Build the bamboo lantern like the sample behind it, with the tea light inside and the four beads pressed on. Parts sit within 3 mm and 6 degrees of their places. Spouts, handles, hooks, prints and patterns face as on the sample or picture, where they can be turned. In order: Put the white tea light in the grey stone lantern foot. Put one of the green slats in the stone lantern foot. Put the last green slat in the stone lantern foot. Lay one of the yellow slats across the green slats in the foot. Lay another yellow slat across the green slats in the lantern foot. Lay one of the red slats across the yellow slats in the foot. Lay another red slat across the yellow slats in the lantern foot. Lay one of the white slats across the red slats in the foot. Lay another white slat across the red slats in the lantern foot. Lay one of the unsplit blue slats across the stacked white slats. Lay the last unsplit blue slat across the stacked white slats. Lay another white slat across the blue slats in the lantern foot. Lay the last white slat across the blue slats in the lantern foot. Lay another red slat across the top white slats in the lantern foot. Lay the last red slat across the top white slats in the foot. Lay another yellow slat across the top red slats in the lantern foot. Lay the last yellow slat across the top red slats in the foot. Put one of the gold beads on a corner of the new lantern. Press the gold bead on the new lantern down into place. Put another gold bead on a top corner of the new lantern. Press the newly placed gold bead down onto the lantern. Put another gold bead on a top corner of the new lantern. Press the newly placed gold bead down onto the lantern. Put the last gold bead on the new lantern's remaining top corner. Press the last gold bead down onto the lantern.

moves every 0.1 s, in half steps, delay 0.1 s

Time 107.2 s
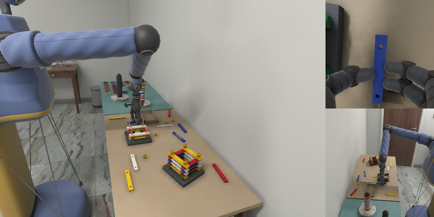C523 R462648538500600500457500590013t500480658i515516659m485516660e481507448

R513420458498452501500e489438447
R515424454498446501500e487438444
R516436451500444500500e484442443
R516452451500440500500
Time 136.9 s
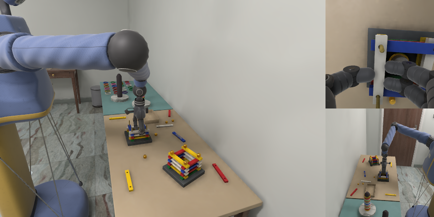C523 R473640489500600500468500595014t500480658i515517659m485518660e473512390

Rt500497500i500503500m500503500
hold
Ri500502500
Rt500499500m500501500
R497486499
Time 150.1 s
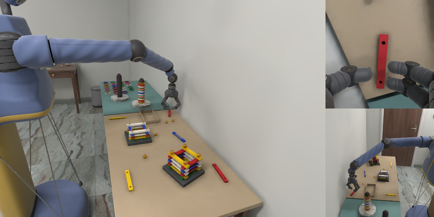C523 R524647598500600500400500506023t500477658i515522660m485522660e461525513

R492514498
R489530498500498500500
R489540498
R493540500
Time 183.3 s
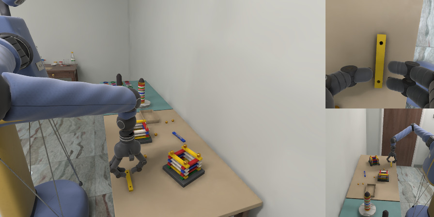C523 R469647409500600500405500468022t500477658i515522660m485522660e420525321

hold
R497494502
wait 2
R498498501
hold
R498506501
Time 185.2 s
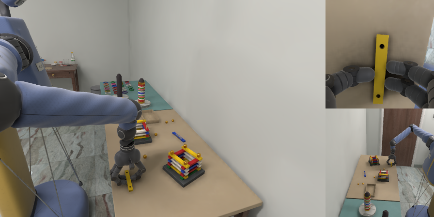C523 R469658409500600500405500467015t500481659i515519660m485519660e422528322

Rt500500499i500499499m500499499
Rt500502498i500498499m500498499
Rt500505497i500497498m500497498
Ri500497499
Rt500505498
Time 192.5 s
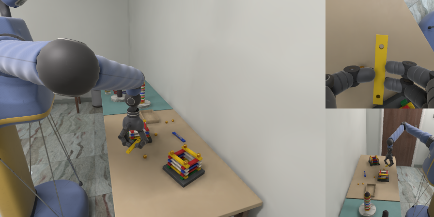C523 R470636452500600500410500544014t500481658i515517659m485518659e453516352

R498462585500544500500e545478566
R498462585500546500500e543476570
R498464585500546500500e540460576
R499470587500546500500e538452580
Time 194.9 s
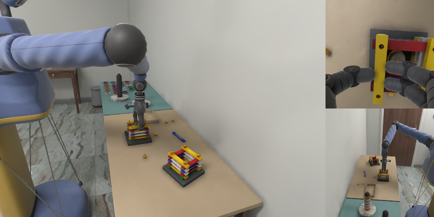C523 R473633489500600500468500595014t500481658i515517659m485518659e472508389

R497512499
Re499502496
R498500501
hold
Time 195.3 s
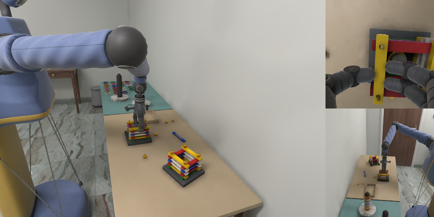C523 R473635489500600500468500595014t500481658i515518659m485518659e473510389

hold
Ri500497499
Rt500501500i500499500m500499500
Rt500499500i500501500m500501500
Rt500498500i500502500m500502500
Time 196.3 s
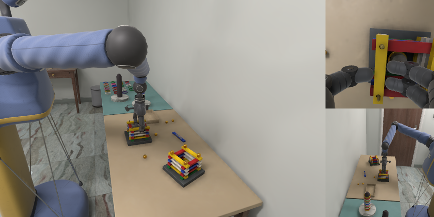C523 R473635489500600500468500595020t500478658i515521660m485521660e473509389

R497474499t500499500
R500456493m500501500
R511456459
R523472418e461496411
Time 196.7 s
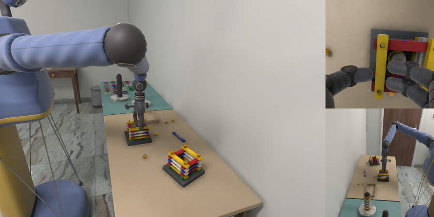C523 R473630487500600500468500595022t500477658i515522660m485522660e470507384

R529506395e454512396
R531538394e457532409
R530562399e460542416
R526564409e462540431
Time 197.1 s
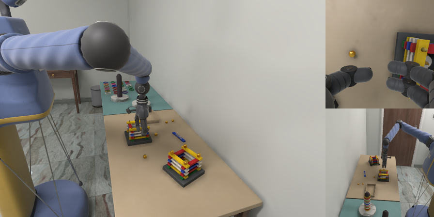C523 R479632468500600500468500595022t500477658i515522660m485522660e463509368

R521550429e469532446
R512532452e479522464
R505514478
R500504493
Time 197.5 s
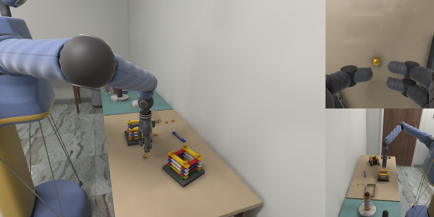C523 R484643452499600500468500595022t500477658i515522660m485522660e456516357

hold
hold
R500516500
R502536499
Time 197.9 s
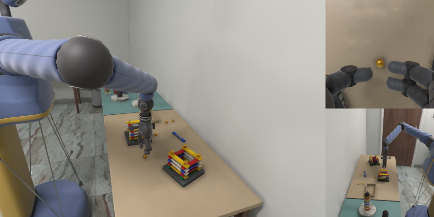C523 R484644451500600500468500595022t500477658i515522660m485522660e456516356

R502550499
R500552500
R496540501
R498522501e503512505
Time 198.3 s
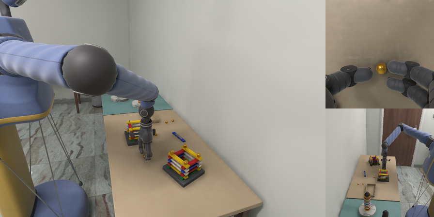C523 R485655450499600499468500595022t500477658i515522660m485522660e457521358

R498508501e501502502
hold
hold
Rt500505500i500496500m500496500
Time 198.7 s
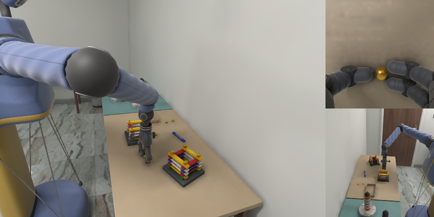C523 R485658450500600500468500595022t500477658i515522660m485522660e458522359

hold
Ri500496500m500496500
Rt500503501i500496501m500496501
Ri500496501m500496501
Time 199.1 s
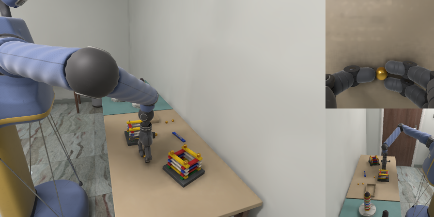C523 R485658450500600500468500595014t500481658i515518660m485518660e458522359

Rt500503500i500495500m500496500
Rt500499500i500499500m500495500
Ri500501500m500495500
Rt500498500i500501500m500495500
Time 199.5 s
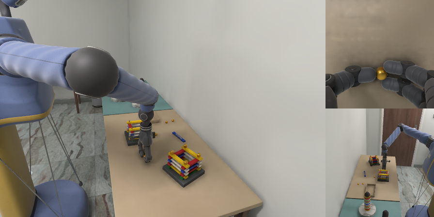C523 R485658450500600500468500595009t500482659i515515660m485513660e458522359

Rm500495500
Rt500501500i500499500m500499500
Rt500503499i500498499m500499499
Rt500505498i500497498m500498498
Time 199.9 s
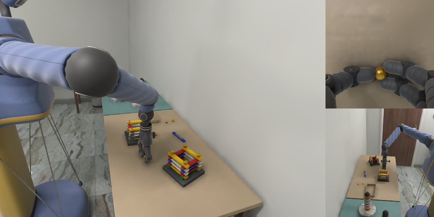C523 R485658450500600500468500595009t500481659i515515660m485510660e458522359

Rt500505497i500496498
Rt500504498
Rt500504499m500497499
Rt500503499i500497499
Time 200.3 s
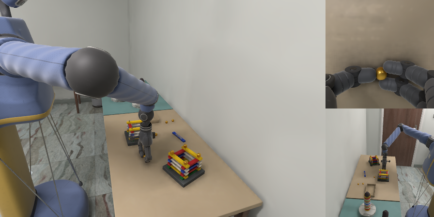C523 R485658450500600500468500595006t500483658i515515659m485510659e458522359

Rm500498499
hold
hold
R497494502500502500500
R497484502
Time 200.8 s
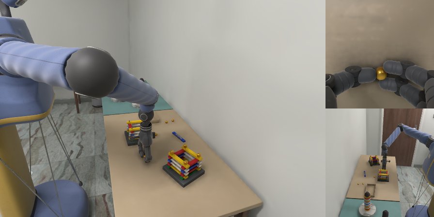C523 R485658450500600500468500595006t500483658i515515660m485510659e458522359

R495468508500504500500
R489452517500512500500
R481440534500522500500
R472432549500532500500e513472523
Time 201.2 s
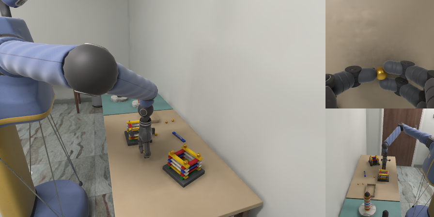C523 R483649454500600500477500597006t500483658i515515660m485510659e458519359

R469428559498538501500e519468533
R467428562498540501500i500496499m500497499e521470539
R466432565500542500500t500504499e521472543
R468432564500544500500i500496498e520470542
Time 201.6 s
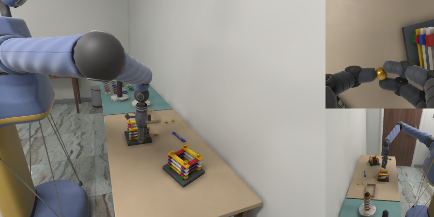C523 R477636465500600500503500600006t500483658i515515660m485510660e461513365

R464446566501544502500i500495498m500496498e522474548
R463468567499546503500t500505498e527478559
R467484562499540503500e524470563
R476498547500530500500e517474548
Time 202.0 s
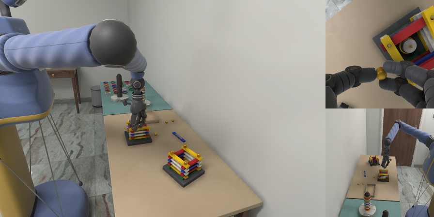C523 R470627480500600500536500593005t500484658i515514660m485509660e467507377

R484502527500518500500e509488525
hold
R496498501t500503499m500497499
Ri500496498m500498499
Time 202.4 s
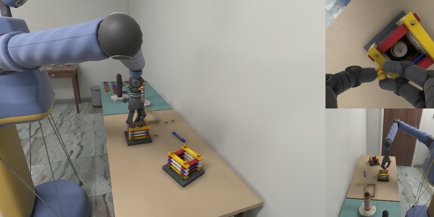C523 R468627484500600500546501589005t500484658i515514660m485509660e469502385

hold
R489500502
R472504501
R467506500
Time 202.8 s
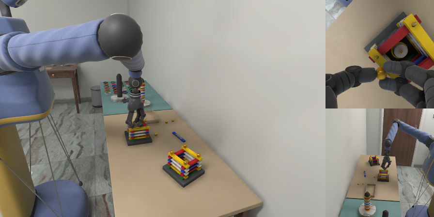C523 R466628484499600500546501589006t500484659i515515660m485510660e469503385

R471506500
R481506500
R491504501
R497506502
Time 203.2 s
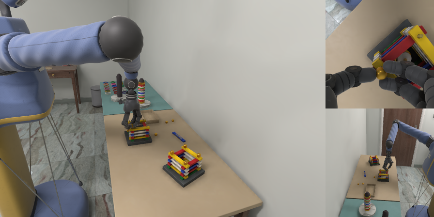C523 R462630484500600500545501589006t500484659i515515660m485510660e470504385

R498508501
R498508501
R498508501
R497506499
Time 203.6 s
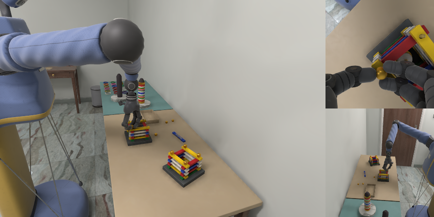C523 R462632484499600500546501589006t500484659i515515660m485510660e470506386

hold
hold
Rt500502499i500496498m500498499
Rt500501500i500499500m500499500
Rt500499500i500501500m500501500
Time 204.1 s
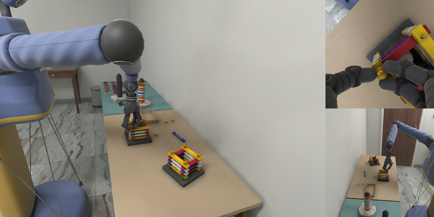C523 R462632484499600500545501589006t500484659i515515660m485510660e471506386

Rt500498500i500502500m500502500
Rt500496500i500504500m500504500
R497498502t500495500i500504500m500505500
Rt500495500i500508500m500512500
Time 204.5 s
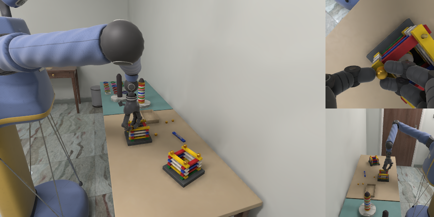C523 R462632484499600500546501589010t500481659i515517660m485512660e470506385

Ri500504500m500509500
hold
hold
R498494501
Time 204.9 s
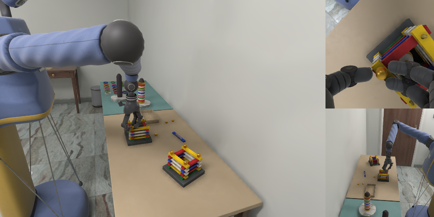C523 R462633484499600500546501589023t500477659i515523661m485522660e471506386

R498482501
R499468503
R503468512e498480504
R508478523
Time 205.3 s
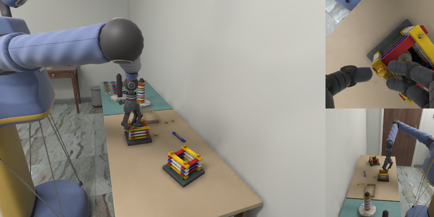C523 R462629484500600500546500589023t500476659i515523661m485522660e470505385

R511492528
R509504525
R504512514
R501512504
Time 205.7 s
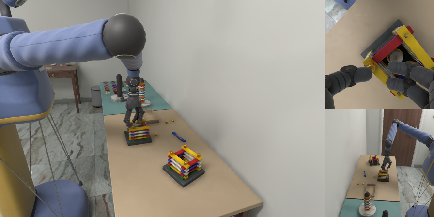C523 R464627490499600499546501589023t500476659i515523661m485522660e472503390

R497514499
R496518501
R496522501
R497524502t500497504
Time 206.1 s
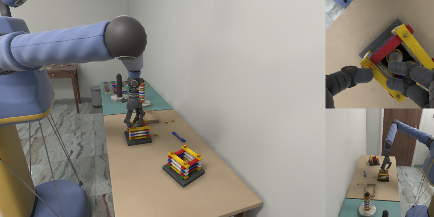C523 R464629490499600499545501589021t500478655i515523661m485522660e472504391

R498524504t500497506
Rt500496508
R498520504503502498500
Rt500496510
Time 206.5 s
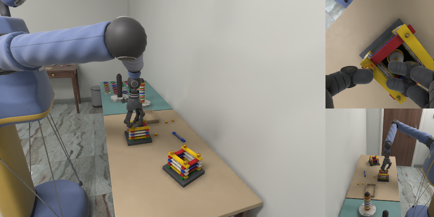C523 R464630490499600498545502589021t500478653i515523661m485522660e473504392

Rt500495510
Rt500495511
R498512501t500494511
R499490503t500493511
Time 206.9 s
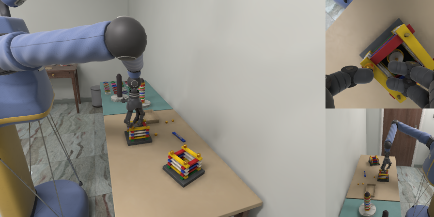C523 R464629490499600498546502589021t500479655i515523661m485522660e473504392

R514478522503498498500t500492510e498488501
R542474554503494498500e507480533
R565478582502492499500t500498501e517484563
R577486593502492499500t500503495e520492578
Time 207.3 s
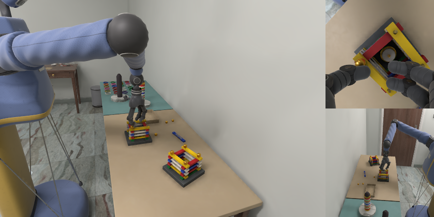C523 R469626496499600499544501590028t500472666i515523661m485522660e473501396

R578498594502492499500t500505493
R578508594502490499500
R578520594501490497500t500502497e519518598
R577528593501492497500e515518600
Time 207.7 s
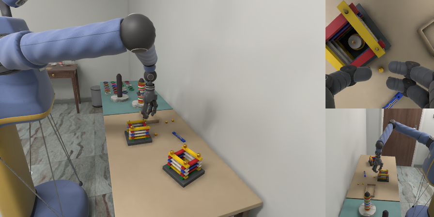C523 R487625515499600500538501592024t500476660i515523661m485522660e478501415

R577534593501492497500e512526599
R577536593501492497500e510536606
R577536593501490497500e505536609
R577536593501490497500e498536611
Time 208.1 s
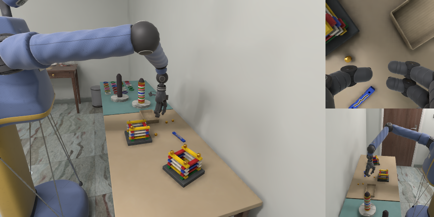C523 R506634538498600499532502595023t500477659i515523661m485522660e481507444

R576534591502492496500e494540611
R575536589502492496500e488546617
R565528577502492496500e485542608
R547522558e484534585
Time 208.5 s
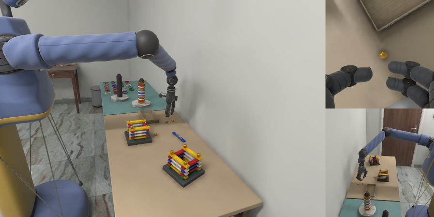C523 R521640555498600499526501597023t500477659i515523661m485522660e479513463

R527510535502498496500e489526553
R509504513501498497500
hold
R497498499
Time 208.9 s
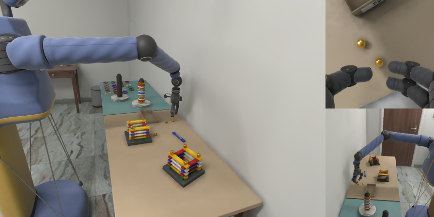C523 R529644563499600500524501597023t500477659i515523661m485522660e477517475

hold
R497508499
R497528495
R497546495
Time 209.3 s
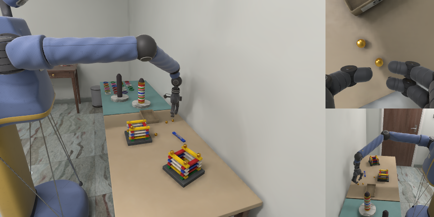C523 R529645563500600500523500597023t500477659i515523661m485522660e477517475

R498554497
R494548499
R496532501
R497516499
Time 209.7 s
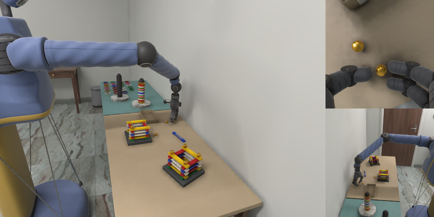C523 R528655562499600500523501597023t500477659i515523661m485522660e477525476

R497504499
hold
hold
Rt500504500i500495500m500495500
hold
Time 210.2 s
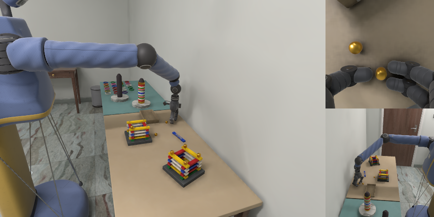C523 R528658562500600500523500597023t500477658i515522660m485522660e477526476

Rt500504500i500495500
Rt500503500i500495500m500495500
Rt500503500i500495500
Rt500503500m500496500
